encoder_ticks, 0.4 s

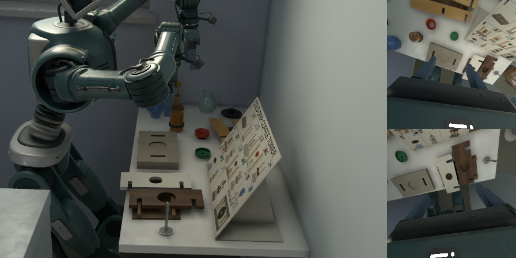R joints 108 44 -84 126 -68 97 -96, 325 -137 299, 0 0 -100, 0 -100 0, 110. L joints 127 37 -103 111 -64 88 -99, 395 122 343, 10 0 -99, 17 -99 2, 72. Torso joints 371. Base. Camera 311 -1570 890, 6 90 -42, 100 -4 6
3282,2550,1089,3480,1271,3150,953,110,3496,2470,881,3312,1317,3046,918,72,371,0,0,2048

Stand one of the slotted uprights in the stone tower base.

3282,2551,1089,3479,1272,3150,952,110,3316,2424,970,3139,1083,3077,1073,72,371,0,0,2048
